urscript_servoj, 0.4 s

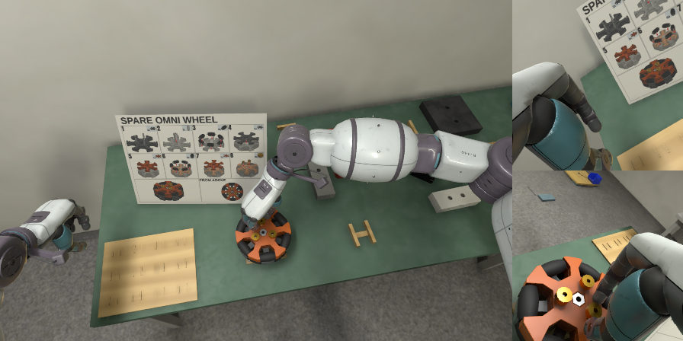R joints 125 33 -92 95 121 -62 -54, 695 45 887, -1 4 -100, -31 95 4, 11, tips 21 36 153, 24 79 155, 9 56 87. L joints 150 73 -110 97 91 -56 12, 781 469 990, 0 0 -100, -97 24 0, 14, tips 21 -34 153, 23 -82 155, 8 -54 93. Torso joints 316. Base. Camera 397 148 1687, 48 -16 -86, -36 -93 -3
servoj([2.1765, 0.5700, -1.6114, 1.6547, 2.1045, -1.0797, -0.9467]) # right
rq_move(232) # right
set_thumb([0.021, 0.036, 0.153]) # right
set_index([0.024, 0.079, 0.155]) # right
set_middle([0.009, 0.056, 0.087]) # right
servoj([2.6104, 1.2739, -1.9232, 1.6987, 1.5854, -0.9827, 0.2012]) # left
rq_move(226) # left
set_thumb([0.021, -0.034, 0.153]) # left
set_index([0.023, -0.082, 0.155]) # left
set_middle([0.008, -0.054, 0.093]) # left
set_torso([0.316])
set_base([0.000, 0.000, 0.0000])

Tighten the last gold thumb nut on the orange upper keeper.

rq_move(255) # right
set_thumb([0.005, 0.044, 0.153]) # right
set_index([0.040, 0.071, 0.155]) # right
rq_move(225) # left
set_index([0.023, -0.082, 0.154]) # left
set_base([0.000, 0.000, 0.0001])
